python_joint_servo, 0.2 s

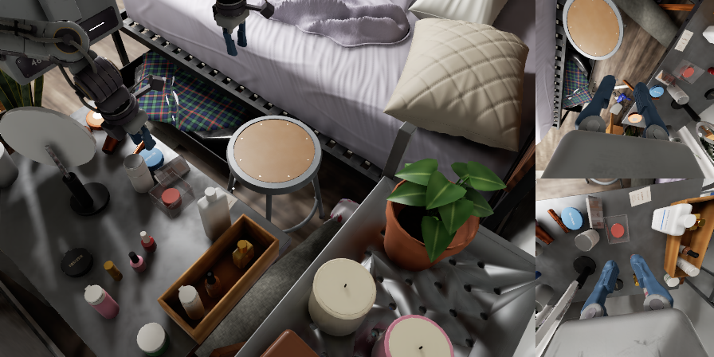R joints 136 14 50 98 45 -37 79, 412 -75 1001, 7 16 -98, 99 14 10, 18. L joints 152 40 37 115 62 -32 162, 369 259 1015, 10 -2 -99, 15 -99 4, 26. Torso joints 449. Base. Camera 963 -328 1652, -37 43 -82, 77 64 -1
right.servo_j([2.375, 0.240, 0.867, 1.711, 0.780, -0.648, 1.384])
right.gripper.move(0.018)
left.servo_j([2.648, 0.701, 0.648, 2.000, 1.087, -0.564, 2.831])
left.gripper.move(0.026)
torso.move(0.449)
base.move(0.000, 0.000, 0.000)

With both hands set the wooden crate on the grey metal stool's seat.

right.servo_j([2.299, 0.299, 0.864, 1.681, 0.753, -0.540, 1.501])
left.servo_j([2.547, 0.654, 0.669, 1.930, 1.000, -0.476, 2.843])
